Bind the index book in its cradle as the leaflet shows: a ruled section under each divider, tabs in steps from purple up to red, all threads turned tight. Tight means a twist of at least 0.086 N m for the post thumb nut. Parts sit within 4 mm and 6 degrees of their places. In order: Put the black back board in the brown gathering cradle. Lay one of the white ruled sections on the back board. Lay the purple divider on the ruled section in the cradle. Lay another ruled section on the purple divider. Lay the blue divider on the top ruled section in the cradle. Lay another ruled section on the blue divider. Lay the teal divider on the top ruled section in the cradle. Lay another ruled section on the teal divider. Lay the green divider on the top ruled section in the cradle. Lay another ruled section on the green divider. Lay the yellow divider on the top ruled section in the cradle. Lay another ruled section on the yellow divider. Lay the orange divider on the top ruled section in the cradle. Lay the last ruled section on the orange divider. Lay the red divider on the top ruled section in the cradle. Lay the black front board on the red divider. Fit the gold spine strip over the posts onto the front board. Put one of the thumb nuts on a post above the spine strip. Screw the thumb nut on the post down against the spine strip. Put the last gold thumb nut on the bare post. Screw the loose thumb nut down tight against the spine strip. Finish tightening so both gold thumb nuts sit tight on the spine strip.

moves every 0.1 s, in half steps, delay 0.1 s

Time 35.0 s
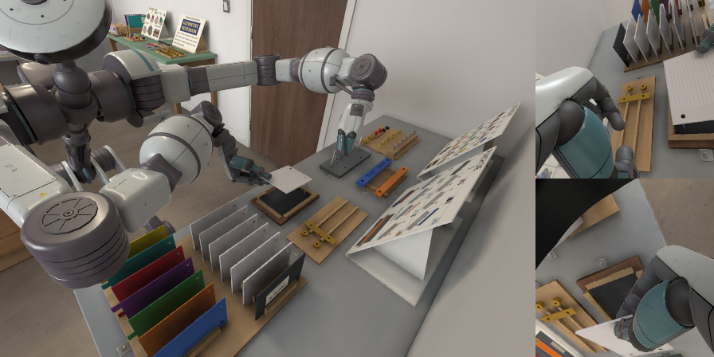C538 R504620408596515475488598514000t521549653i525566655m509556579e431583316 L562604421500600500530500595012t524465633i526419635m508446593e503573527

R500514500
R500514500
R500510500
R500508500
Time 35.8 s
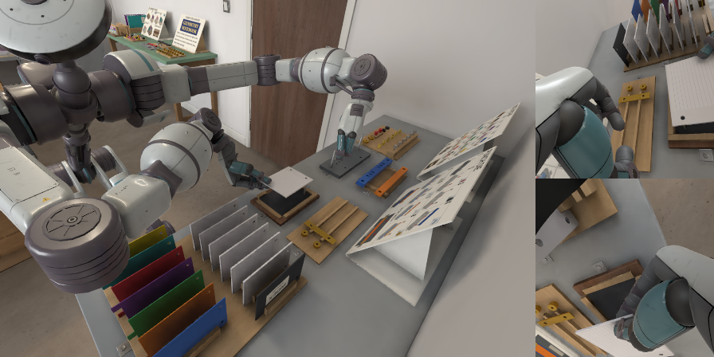C538 R504623408596515475489598513000t522549653i525566655m509556579e431585316 L562604421500600500530500595012t524465633i526419635m508446593e503573527

R500494500498502501500
R500488503497504502500
R500484503497506502500e512482516
R501484502497506502500e510480515
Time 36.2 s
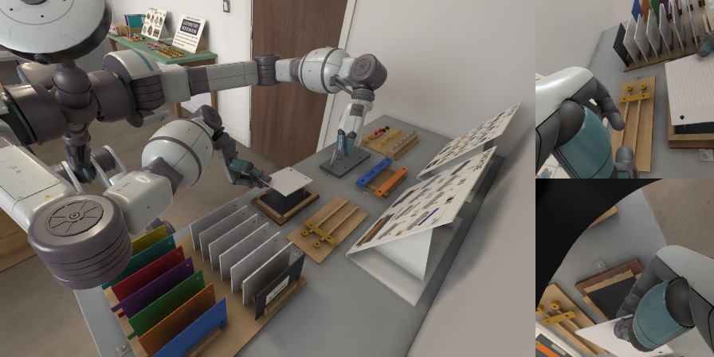C538 R504621409595515472488598512000t522549653i525566655m509556579e432583317 L562604421500600500530500595012t524465633i526419635m508446593e503573527

R503484500497506502500
R501488502
R501492502498504501500
R500496500
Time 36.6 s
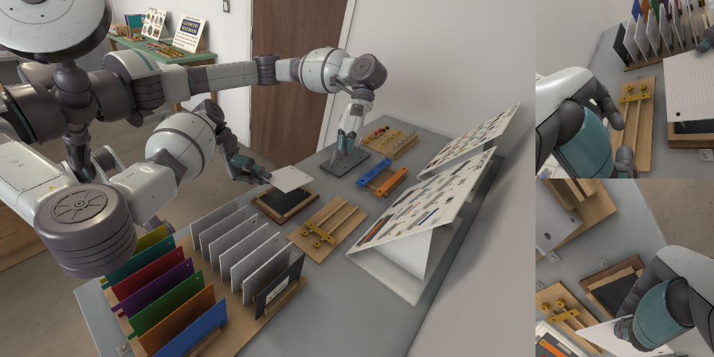C538 R504619409594516469486598511000t522549653i525566655m509556579e434581319 L562604421500600500530500595012t524465633i526419635m508446593e503572527

R500498500
hold
hold
R500502500500500497500
R500504500502500496500
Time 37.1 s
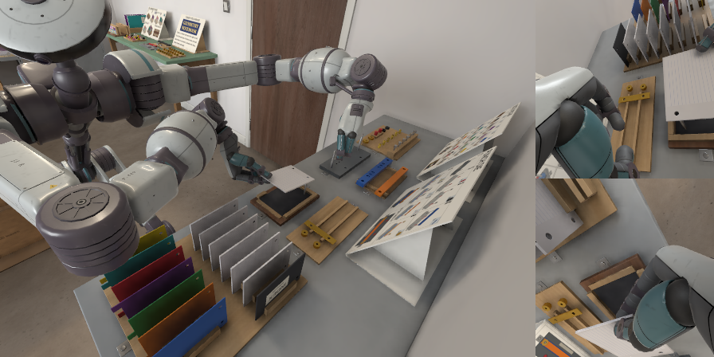C538 R504618409593516468487599511000t522549653i525566655m509556579e434581320 L562604421500600500530500595012t524465633i526419635m508446593e503572527

R499508498503498498500
R499510498503498498500
R500512500
R498512501
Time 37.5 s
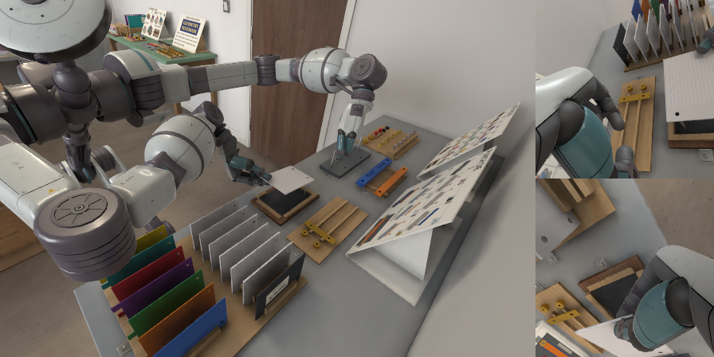C538 R504620408594515469489599513000t522549653i525566655m509556579e433583319 L562604421500600500530500595012t524465633i526419635m508446593e503572527

R498512501
R500512500
R500510500
R500506500
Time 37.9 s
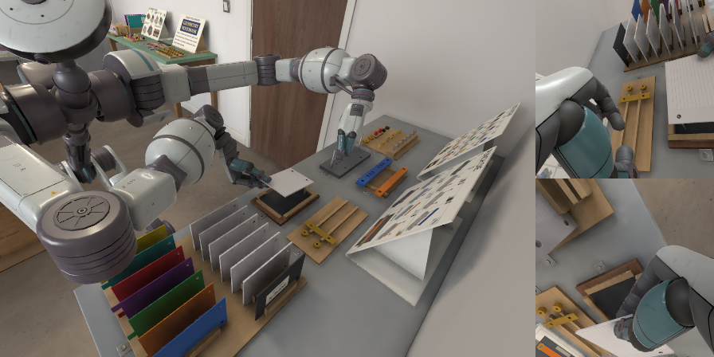C538 R504623409594515469489599512000t522549653i525566655m509556579e433584319 L562604421500600500530500595012t524465633i526419635m508446593e503572527

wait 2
R500500500
R500502500
R500506500
R500510500
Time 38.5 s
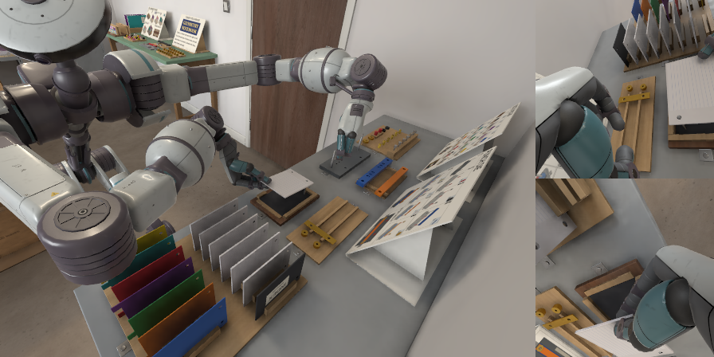C538 R504624409594515469489599513000t522549653i525566655m509556579e433585319 L562604421500600500530500595012t524465633i526419635m508446593e503572527

R500512500
R500514500
R500512500
R500508500
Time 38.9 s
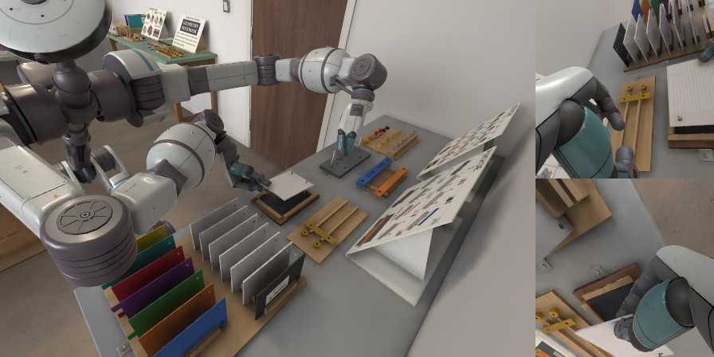C538 R504626409594515469489599513000t522549653i525567655m509556579e433587319 L562604421500600500530500595012t524465633i526419635m508446593e503572527

R500504500
hold
hold
R500502500498500504500
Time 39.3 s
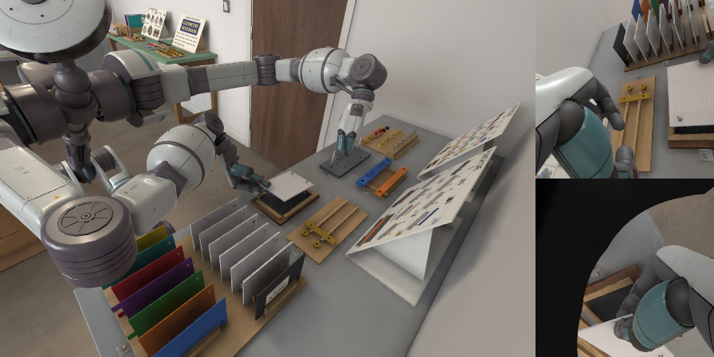C538 R504627409594515469489599513000t522549653i525567655m509556579e433587319 L562604421500600500530500595012t524465633i526419635m508446593e503572527

R501506502493500507500
R502510503491500511500e513486518
R503514500490502514500
R503514500491502511500
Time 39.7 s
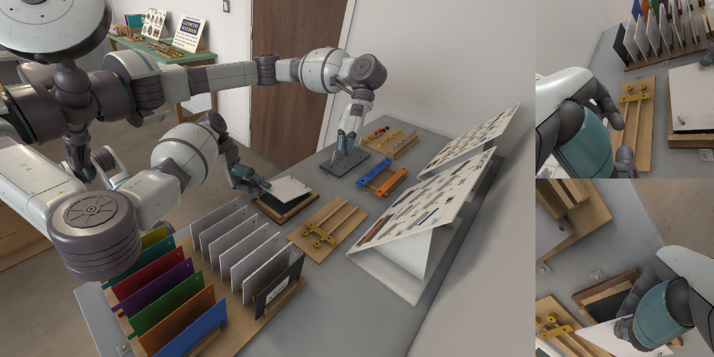C538 R504629409593519468482598508000t522549653i525567655m509556579e434586321 L562604421500600500530500595012t524465633i526419635m508446593e503573527

R501512502493500507500t505515495i502484494
R502508499496500505500t502505498i501495498
R500502497t500499500i501500500
R500500497i500501500
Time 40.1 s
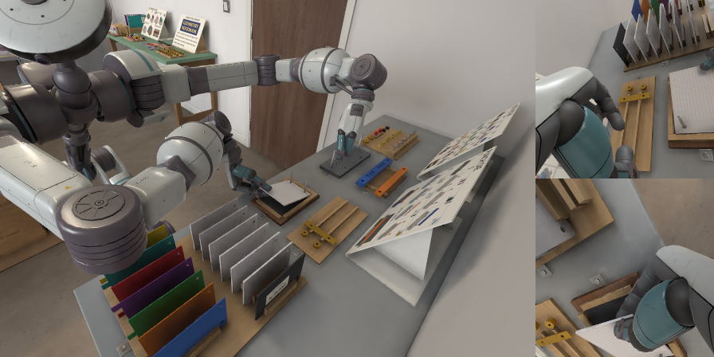C538 R505631409592523467477597503000t521548653i525567655m509556579e436585323 L562604421500600500530500595012t524465633i526419635m508446593e503573527

R500500497
R500500497501500504500t501500500i500501500
R500498497504500509500t501497500i500502500
R502498496507500517500t500492500i499508499m500499504
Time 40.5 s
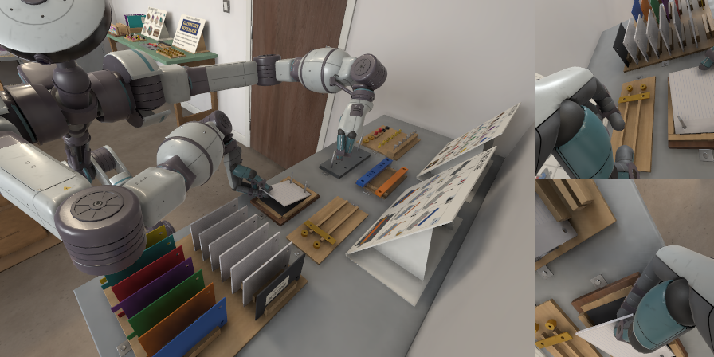C538 R505631408591526467474596505000t522546653i525570655m509556579e436585323 L562604421500600500530500595012t524465633i526419635m508446593e503573527

R503498493509500523500t500492500i499508499m500499508
R500498490507500524500t500496500i499505499m500497506
R496498488508500521500i499501500m500500507
R490496483506500515500m500500506
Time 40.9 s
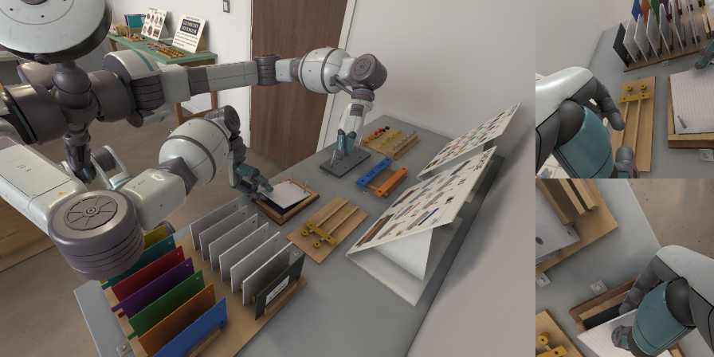C538 R504632406585543470458590510005t521540653i524577654m509553587e434586321 L562604421500600500530500595012t524465633i526419635m508446593e503573527

R485492479505502511500
R481478479512502511500i500499500
R476462483519504513500m500501502e478494469
R474442484523506515500e477478465
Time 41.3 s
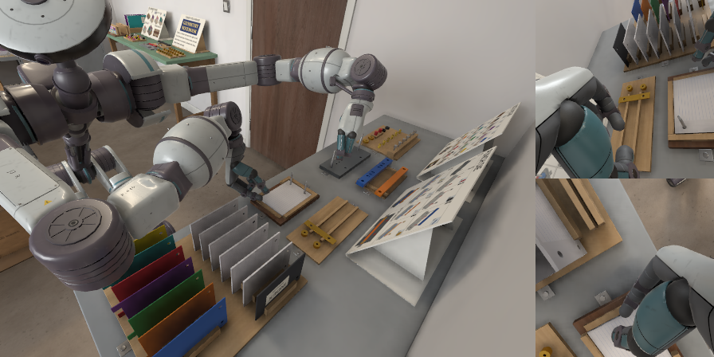C538 R500628402580553473450585519004t522540653i524576655m509554592e430586315 L562604421500600500530500595012t524465633i526419635m508446593e503572527

R475430486529508516500e475456461
R472432478532510517500e467466453
R469438466532510517500
R462456446529508516500
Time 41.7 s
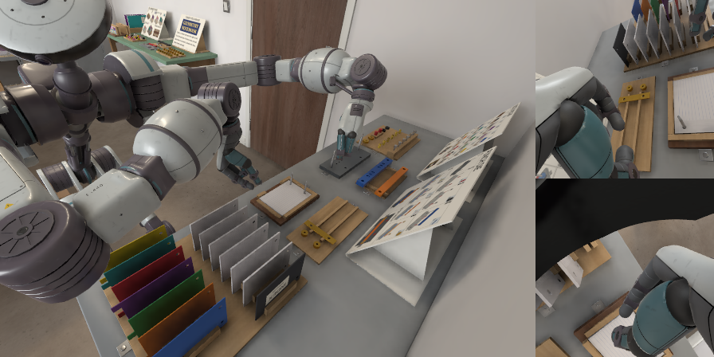C538 R493614398571568481442571540005t522540653i524576655m509555593e423581305 L562604422500600500530500595012t524465633i526419635m508446593e503573527

R455470426528508515500
R449482411526508513500
R447488405525506514500
R446490403525506514500
